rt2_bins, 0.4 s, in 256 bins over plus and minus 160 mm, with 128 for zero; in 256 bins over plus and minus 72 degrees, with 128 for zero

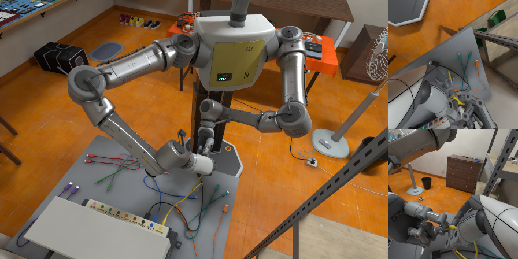R 437 -197 157, -41 17 -89, 47 88 -5, 0, tips 18 40 122, 19 61 124, 7 47 69, -11 45 61. L 425 -196 164, 91 -40 0, 0 0 100, 0, tips 18 -40 121, 20 -61 123, 7 -48 68, -11 -47 60. Base. Camera 879 -369 923, -63 17 -76, 21 98 4

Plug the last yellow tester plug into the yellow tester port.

0 128 128 128 128 128 128 255 128 128 128 128 128 128 128 128 128 128 128 128 128 128 128 128 128 128 255 127 139 132 127 117 134 128 128 128 128 128 128 128 128 128
